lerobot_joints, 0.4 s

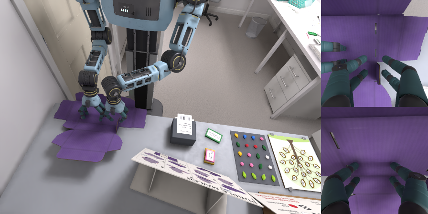R joints -14 -6 -5 105 -8 -72 -86, 405 -185 804, 32 -1 -95, 0 100 0, 68, tips 19 -42 131, 19 42 131, -19 43 131, -19 -43 131. L joints 33 -5 -58 68 24 -90 -36, 418 -52 844, 2 0 -100, 1 100 0, 31, tips 18 24 131, 19 -23 131, -19 -22 131, -19 24 131. Torso joints 817. Base. Camera 860 129 1582, -59 4 -81, -8 99 10
{"right_j1.pos": -14.1, "right_j2.pos": -5.7, "right_j3.pos": -5.1, "right_j4.pos": 104.6, "right_j5.pos": -8.3, "right_j6.pos": -72.4, "right_j7.pos": -86.1, "right_grip.pos": 61, "right_thumb_x.pos": 18.9, "right_thumb_y.pos": -42.0, "right_thumb_z.pos": 131.4, "right_index_x.pos": 18.6, "right_index_y.pos": 42.4, "right_index_z.pos": 131.1, "right_middle_x.pos": -18.6, "right_middle_y.pos": 43.4, "right_middle_z.pos": 130.7, "right_ring_x.pos": -18.6, "right_ring_y.pos": -43.2, "right_ring_z.pos": 131.2, "left_j1.pos": 32.8, "left_j2.pos": -4.8, "left_j3.pos": -58.1, "left_j4.pos": 68.3, "left_j5.pos": 24.1, "left_j6.pos": -90.1, "left_j7.pos": -35.6, "left_grip.pos": 28, "left_thumb_x.pos": 18.3, "left_thumb_y.pos": 24.0, "left_thumb_z.pos": 130.7, "left_index_x.pos": 18.6, "left_index_y.pos": -23.2, "left_index_z.pos": 130.7, "left_middle_x.pos": -18.6, "left_middle_y.pos": -22.4, "left_middle_z.pos": 130.7, "left_ring_x.pos": -18.6, "left_ring_y.pos": 24.3, "left_ring_z.pos": 130.7, "t1.pos": 817.5, "forward.pos": 0.0, "left.pos": 0.0, "turn_left.pos": 0.0}

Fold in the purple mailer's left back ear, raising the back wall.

{"right_j1.pos": -14.0, "right_j2.pos": -5.6, "right_j3.pos": -5.0, "right_j4.pos": 103.3, "right_j5.pos": -8.0, "right_j6.pos": -70.7, "right_j7.pos": -86.0, "right_grip.pos": 72, "right_thumb_x.pos": 18.8, "right_thumb_y.pos": -46.8, "right_thumb_z.pos": 131.2, "right_index_x.pos": 18.6, "right_index_y.pos": 50.2, "right_index_z.pos": 131.1, "right_middle_x.pos": -18.6, "right_middle_y.pos": 43.6, "right_middle_z.pos": 130.8, "right_ring_x.pos": -18.6, "right_ring_y.pos": -42.8, "right_ring_z.pos": 131.2, "left_j1.pos": 33.6, "left_j2.pos": -4.7, "left_j3.pos": -57.1, "left_j4.pos": 65.3, "left_j5.pos": 25.3, "left_j6.pos": -88.6, "left_j7.pos": -37.8, "left_grip.pos": 17, "left_thumb_x.pos": 18.3, "left_thumb_y.pos": 17.3, "left_thumb_z.pos": 130.8, "left_index_x.pos": 18.6, "left_index_y.pos": -17.9, "left_index_z.pos": 130.8, "left_middle_x.pos": -18.6, "left_middle_y.pos": -16.3, "left_middle_z.pos": 130.7, "left_ring_x.pos": -18.6, "left_ring_y.pos": 17.8, "left_ring_z.pos": 130.6, "t1.pos": 816.8, "forward.pos": 0.0, "left.pos": 0.0, "turn_left.pos": 0.0}
